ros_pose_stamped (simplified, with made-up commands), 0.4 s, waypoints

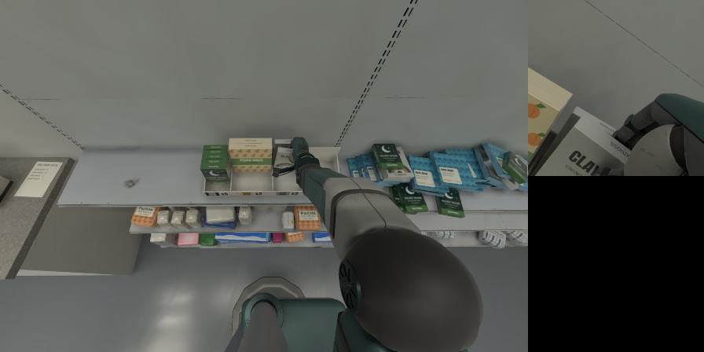R 43 658 273, -11 35 -93, 16 93 33, 16, tips 16 34 124, 20 63 125, 4 65 124. Base. Head 90 62. Camera -60 238 890, 0 47 -88, 100 0 0
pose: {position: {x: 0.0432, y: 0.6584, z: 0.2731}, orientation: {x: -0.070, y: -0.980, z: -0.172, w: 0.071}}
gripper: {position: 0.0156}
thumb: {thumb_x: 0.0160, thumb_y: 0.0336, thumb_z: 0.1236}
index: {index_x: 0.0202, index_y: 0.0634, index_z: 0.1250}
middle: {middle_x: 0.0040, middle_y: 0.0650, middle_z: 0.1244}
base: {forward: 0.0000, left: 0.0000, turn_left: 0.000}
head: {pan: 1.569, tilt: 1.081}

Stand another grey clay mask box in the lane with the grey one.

pose: {position: {x: 0.0348, y: 0.6698, z: 0.2541}, orientation: {x: -0.042, y: -0.983, z: -0.170, w: 0.050}}
gripper: {position: 0.0007}
thumb: {thumb_x: 0.0185, thumb_y: 0.0547, thumb_z: 0.1155}
index: {index_x: 0.0198, index_y: 0.0480, index_z: 0.1198}
middle: {middle_x: 0.0039, middle_y: 0.0606, middle_z: 0.1229}
head: {pan: 1.567, tilt: 1.081}
